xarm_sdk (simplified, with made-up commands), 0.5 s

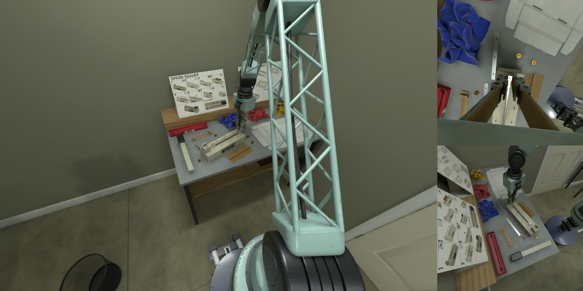R 788 -280 114, 0 0 -100, -96 -26 0, 11. Camera 55 180 792, 65 -26 -71, -37 -93 0
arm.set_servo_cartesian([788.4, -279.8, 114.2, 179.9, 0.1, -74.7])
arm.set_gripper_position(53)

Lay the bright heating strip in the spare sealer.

arm.set_servo_cartesian([787.9, -279.6, 102.7, 179.9, 0.2, -74.7])
arm.set_gripper_position(34)
